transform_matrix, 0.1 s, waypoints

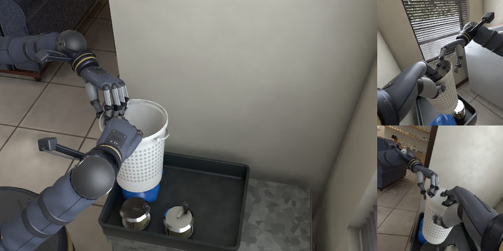R 404 -237 736, 14 54 -83, 79 45 42, 40, tips 15 25 124, 21 103 125, 4 57 126, -12 58 122, -28 90 109. L 424 -161 729, -21 -58 -78, -42 78 -47, 0, tips 15 -38 124, 21 -55 125, 5 -49 123, -12 -48 121, -27 -55 109. Camera 196 -860 1408, 39 60 -70, 84 -55 0
right matrix: -0.598 0.790 0.136 0.404 0.714 0.447 0.538 -0.237 0.364 0.419 -0.832 0.736; gripper: 0.040; thumb: 0.015 0.025 0.124; index: 0.021 0.103 0.125; middle: 0.004 0.057 0.126; ring: -0.012 0.058 0.122; little: -0.028 0.090 0.109
left matrix: -0.884 -0.417 -0.210 0.424 -0.228 0.778 -0.585 -0.161 0.407 -0.469 -0.783 0.729; gripper: 0.000; thumb: 0.015 -0.038 0.124; index: 0.021 -0.055 0.125; middle: 0.005 -0.049 0.123; ring: -0.012 -0.048 0.121; little: -0.027 -0.055 0.109

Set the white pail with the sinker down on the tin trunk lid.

right matrix: -0.598 0.790 0.136 0.403 0.714 0.447 0.538 -0.238 0.364 0.419 -0.832 0.736; gripper: 0.034; thumb: 0.015 0.028 0.124; middle: 0.004 0.051 0.126; ring: -0.012 0.051 0.122
left matrix: -0.885 -0.416 -0.208 0.424 -0.227 0.777 -0.587 -0.162 0.405 -0.473 -0.782 0.730; thumb: 0.009 -0.063 0.113; index: 0.020 -0.041 0.119; middle: 0.005 -0.045 0.121; ring: -0.012 -0.046 0.120; little: -0.029 -0.054 0.108
